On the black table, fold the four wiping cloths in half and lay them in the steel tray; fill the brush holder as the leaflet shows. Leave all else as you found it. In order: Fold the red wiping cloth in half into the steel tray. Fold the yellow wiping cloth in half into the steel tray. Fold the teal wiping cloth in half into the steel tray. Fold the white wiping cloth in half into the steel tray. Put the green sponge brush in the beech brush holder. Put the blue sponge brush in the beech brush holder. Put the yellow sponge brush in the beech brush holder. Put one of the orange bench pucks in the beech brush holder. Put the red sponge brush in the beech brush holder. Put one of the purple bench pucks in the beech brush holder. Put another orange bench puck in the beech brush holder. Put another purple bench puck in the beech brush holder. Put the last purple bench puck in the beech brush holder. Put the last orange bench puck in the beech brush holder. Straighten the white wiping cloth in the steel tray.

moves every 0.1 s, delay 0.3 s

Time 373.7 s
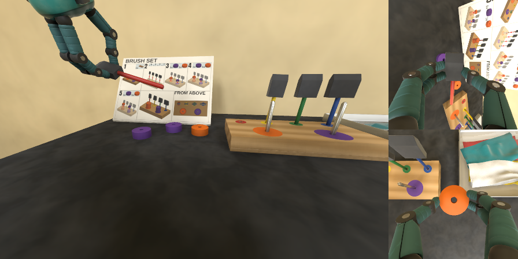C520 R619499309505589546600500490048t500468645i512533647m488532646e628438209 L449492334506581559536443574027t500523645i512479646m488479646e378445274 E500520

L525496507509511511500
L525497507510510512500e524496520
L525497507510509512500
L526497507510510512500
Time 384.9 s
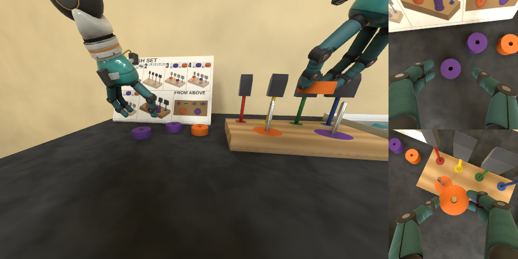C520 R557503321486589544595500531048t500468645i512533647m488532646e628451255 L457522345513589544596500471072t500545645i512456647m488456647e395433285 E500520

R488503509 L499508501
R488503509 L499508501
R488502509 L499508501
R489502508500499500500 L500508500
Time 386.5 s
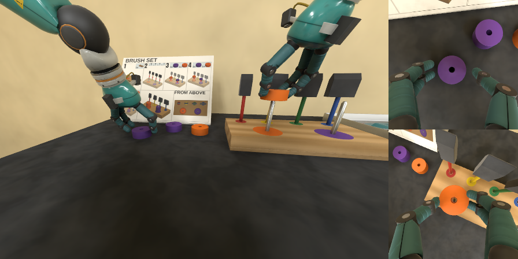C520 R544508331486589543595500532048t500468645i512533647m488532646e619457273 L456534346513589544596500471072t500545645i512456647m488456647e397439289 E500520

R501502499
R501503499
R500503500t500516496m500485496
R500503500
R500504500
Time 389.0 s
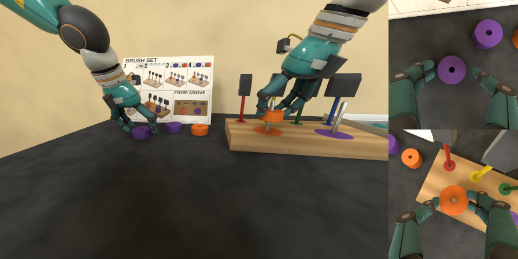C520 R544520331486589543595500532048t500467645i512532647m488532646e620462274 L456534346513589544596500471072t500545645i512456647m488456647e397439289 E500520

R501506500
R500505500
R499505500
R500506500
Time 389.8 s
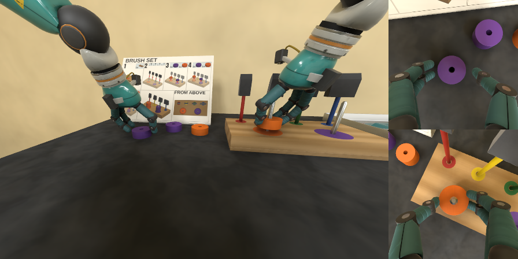C520 R544525331486589543595500532048t500467645i512532647m488532646e620465274 L456534346513589544596500471072t500545645i512456647m488456647e397439289 E500520

R500505500
R500503500
R500503500
R500504500
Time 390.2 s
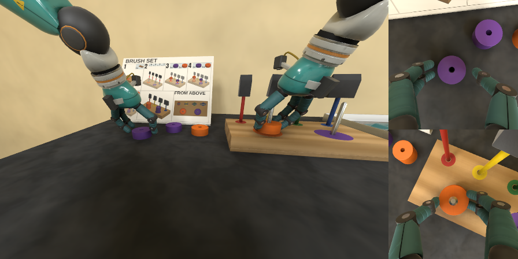C520 R544528331486589543595500532048t500467645i512532647m488532646e620466274 L456535346513589544596500471072t500545645i512456647m488456647e398439289 E500520

R500500500
hold
R500500500m500487497
hold
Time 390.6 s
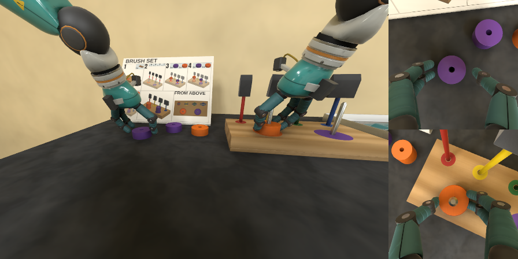C520 R544528331486589544595499532048t500467645i512532647m488531646e620466274 L456535346513589544596500471072t500545645i512456647m488456647e398439289 E500520

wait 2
Rt500509499i500493499m500493499
Rt500499500i500499500m500499500 L499501500
Rt500499500i500502500m500501500 L499502501
Rt500498500i500503500m500503500
Rt500497500i500504500m500504500
Rt500492500i500508500m500509500
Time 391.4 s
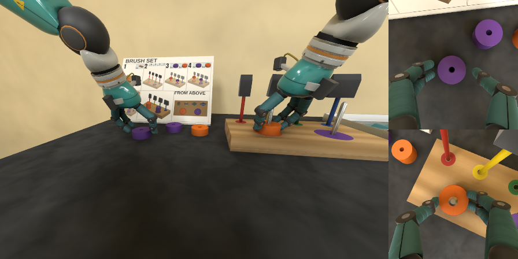C520 R544528331486589543595500532049t500466646i512532647m488532646e620466274 L456535346513589544596500471072t500545645i512456647m488456647e398439289 E500520

Rt500490500i500510500m500510501
Ri500508500
Rt500496500
hold
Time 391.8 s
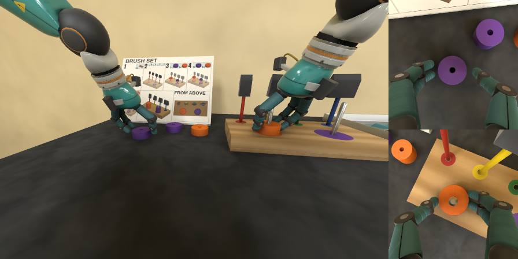C520 R544528331486589543595500532057t500462646i512537647m488536646e620466274 L456535346513589544596500471072t500545645i512456647m488456647e398440289 E500520

Rm500502500
L500501500499500500500
L500501500498500501500
L500502500498500501500
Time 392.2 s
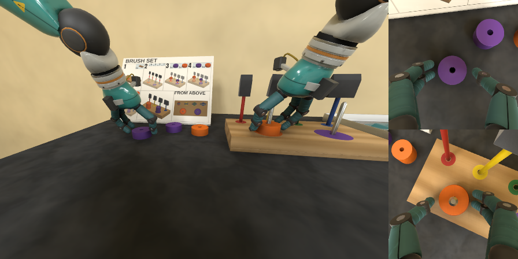C520 R544528331486589543595500532072t500455646i512544647m488543647e620466274 L456535346513589544596500471072t500545645i512456647m488456647e398440289 E500520

L500502500498500501500
hold
L500501501
L500502501
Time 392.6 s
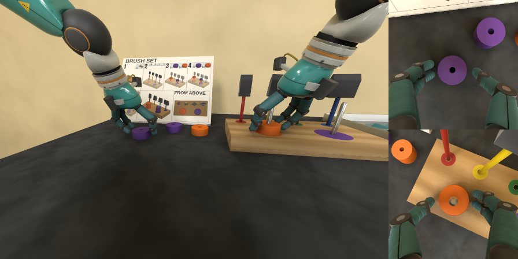C520 R544528331486589543595500532073t500455646i512544647m488544647e620466274 L456536346512590542596500471072t500545645i512456647m488456647e398439290 E500520

L500502500
hold
Rm500500499 L500501500
hold
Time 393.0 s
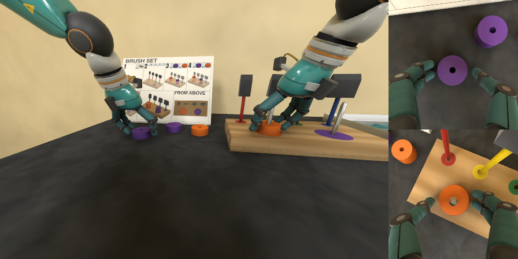C520 R544528331486589543595500532073t500455646i512544647m488545647e620466274 L456537346512591541596501471072t500545645i512456647m488456647e399440290 E500520

L500500500
hold
Rm500500501
hold
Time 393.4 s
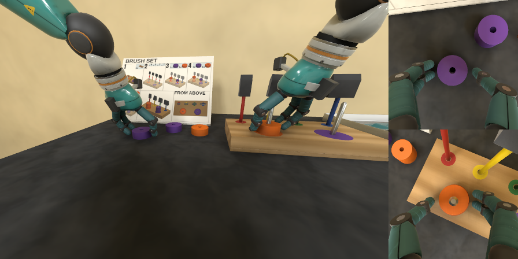C520 R544528331486589543595500532073t500455646i512544647m488544646e620466274 L456537346512591541596501471072t500545645i512456647m488456647e399440291 E500520

hold
hold
hold
hold
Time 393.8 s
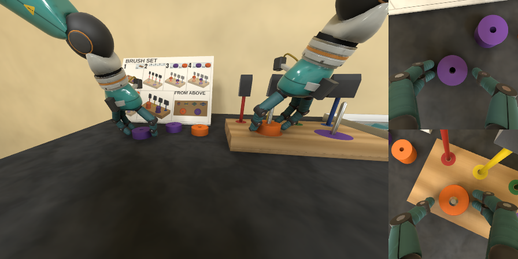C520 R544528331486589543595500532073t500455646i512544647m488545647e620466274 L456537346512591541596501471072t500545645i512456647m488456647e399440290 E500520

R500496499 Lt500495500i500505500m500505500
R501490498
R502485496 Lt500495500i500505500
R503482494 Lt500495500i500505500m500505500
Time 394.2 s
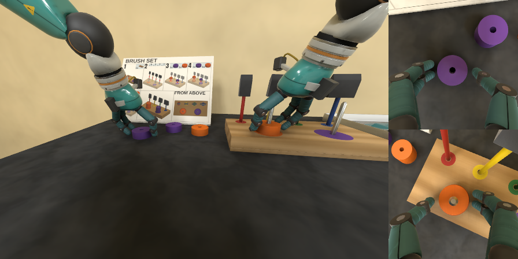C520 R544528331486589543595500532073t500455646i512544647m488545647e620466274 L456537346512591541596501471072t500545645i512456647m488456647e399440290 E500520

R504482493 Lt500495500i500505500m500505500
R506483491 Lt500495500i500505500m500505500
R508484489 Lt500495500i500505500m500505500
R509486487 Lt500495500i500505500m500505500
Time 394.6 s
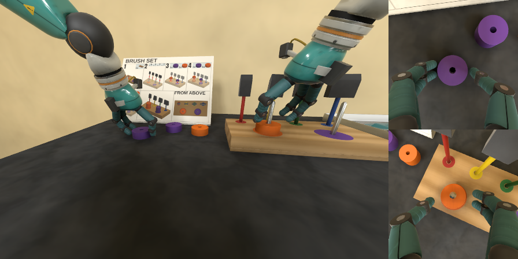C520 R545521329486589543595500532073t500455646i512544647m488544647e621463272 L456537346512591541596501471061t500539645i512462647m488460647e399440290 E500520

R509487486 Lt500495500i500505500m500505500
R509487486 Lt500501500i500500499m500505500
R509487486 Lt500501500m500505500
R509487486 Lm500505500
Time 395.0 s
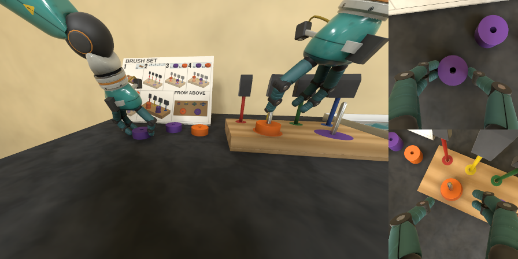C520 R549514323486589544595500532073t500455646i512544647m488544647e624458267 L456537346512591541596501471052t500534645i512466647m488463647e399440290 E500520

R508490489 Lm500505500
R506493492 Li500500501m500505500
R503496496 L500501500t500497499i500501500m500502499
Lt500490498i500506499m500507498
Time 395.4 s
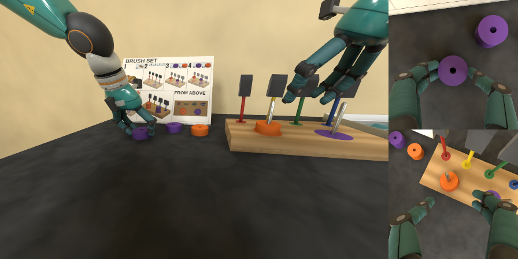C520 R553508317486589544595500532073t500455646i512544647m488544647e627454259 L456537346511591541596501471052t500535646i512465646m488466647e399440290 E500520

Lt500484496i500511498m500512497
Lt500483496i500513498m500514497
R502500499 L500499500i500513498m500515497
R509496498500503500500 L501492499i500513498
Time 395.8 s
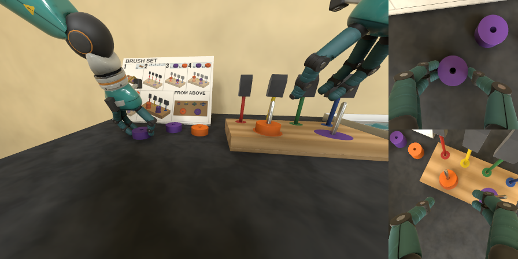C520 R554507316486589543595500532073t500455646i512544647m488544647e628452256 L456537346511591541596501471050t500533645i512466646m488466646e399440290 E500520

R519491496500506500500 L502483498
R531488494500509500500 L505473496
R540487492499512500500 L508469494500501500500
R545490491499514500500 L514470493500503500500
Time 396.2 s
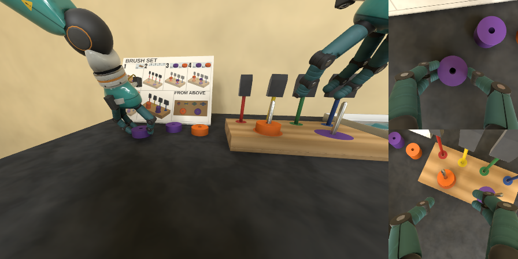C520 R558505315488589544596500528073t500455646i512544647m488544647e629450251 L456533346512591541596501471048t500532645i512467646m488467646e398438289 E500520

R546495491500514500500 L519474491500504500500
R547499492500514500500 L522477490500505500500e509485497
R548500492499515500500 L523478490500505500500e511485498
R548500492499515500500e497493466 L524479489499505500500
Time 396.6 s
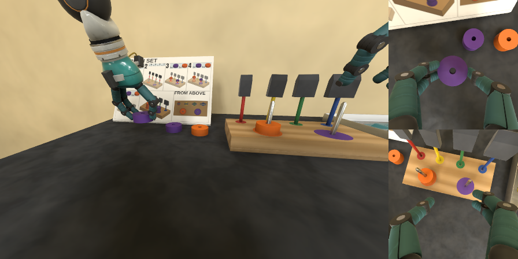C520 R574501312495589545599500511073t500455646i512544647m488544647e632445237 L461522343513591540595500468048t500532645i512467646m488467646e398433287 E500520

R547500492500514500500e496495469 L525479489499505500500
R546501491500514500500 L525481490500505500500
R547501490499514500500 L527482490500505500500
R547503489499513500500 L530487489500506500500
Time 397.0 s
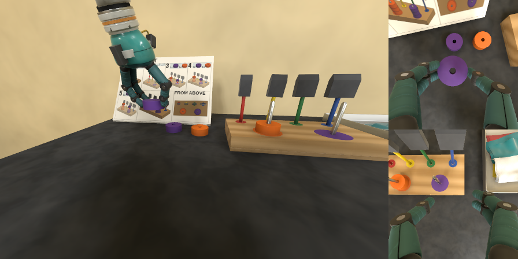C520 R596501308505590544599500489073t500455646i512544647m488544647e631440220 L471512338516591539592500461048t500532645i512467646m488467646e402427286 E500520

R547504489500512500500 L534490489500507500500
R546505488500512500500e494497483 L536493489500507500500e525493506
R545505487500512500500e496499486 L537494489500507499500e527493506
R546505486499512500500e496498489 L538494489500507499500
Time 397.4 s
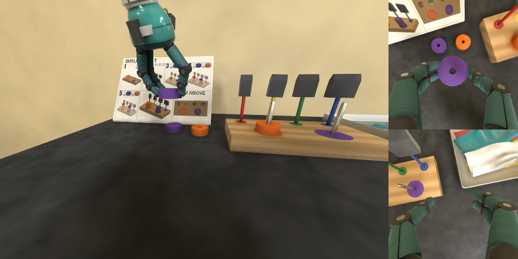C520 R616502303513590542595501469073t500455646i512544647m488544647e628437209 L484505334519591537588501453048t500532645i512467646m488467646e408423286 E500520

R546505487499512500500e496498492 L538494489500507500500
R545506487500511500500e497499495 L537496489500508500500
R546506486500512500500e499499496 L538494489500508500500
R546507486499512499500 L539495490500507500500
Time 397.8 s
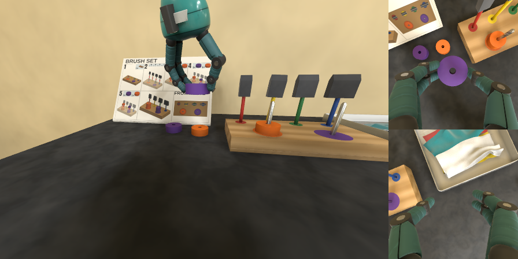C520 R637504297520590538588501452073t500455646i512544647m488544647e625436202 L500503329524591535583500444048t500532645i512467646m488467646e420421289 E500520

R545508487499511499500 L540497490500507500500
R544510487500510500500 L541499491500507499500
R544512486500509500500 L542499492500506499500
R544515486500508500500 L544500493500506500500e539507501
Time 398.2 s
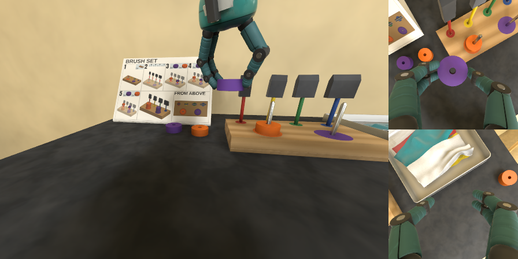C520 R657507291527590533578500437073t500455646i512544647m488544647e625436201 L517501324527591532576501435048t500532645i512467646m488467646e433421291 E500520

R543517486500508500500 L546501494500506500500e540508499
R543517486500508500500 L547502494500506500500
R543516486500508499500 L546502494501506499500
R543517486499508499500 L546502493501506499500
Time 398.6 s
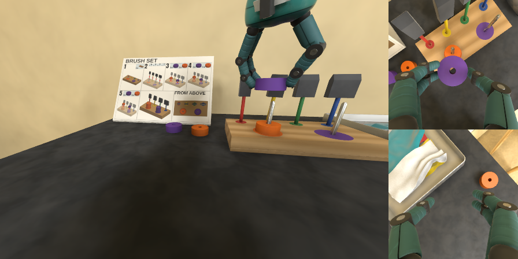C520 R677513285530591530569501428073t500455646i512544647m488544647e626437204 L537500321530591529569500428048t500532645i512467646m488467646e448423293 E500520

R541516487499508500500 L544502493500505500500
R534513490500506500500 L536502495500504500500
R524509492500504499500 L526501497501503499500
R512504495500503499500 L513500498501502499500
